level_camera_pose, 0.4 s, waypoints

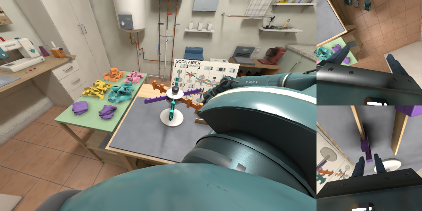R 268 475 471, -39 92 8, -21 0 -98, 29. L -409 38 31, 0 100 0, -74 0 -67, 110. Base. Head -42 44. Camera 544, 0 69 72, 100 0 0
R567619368461592508479500402029 L398510258500600500426500433110 B500500500 E500500

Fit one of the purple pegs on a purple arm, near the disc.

R567620368461592508479500402029 E501500
